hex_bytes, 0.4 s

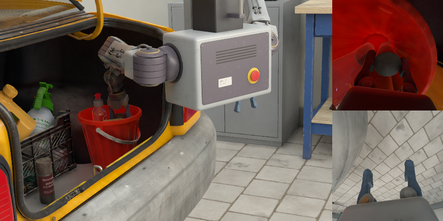R 273 576 2006, 0 100 0, 81 0 59, 72. L -203 604 2034, 5 97 23, 99 -1 -15, 52. Base. Camera 791, -1 28 96, 100 5 0

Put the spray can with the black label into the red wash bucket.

8008008008008008000007A97FB96A8008008006AA800800800
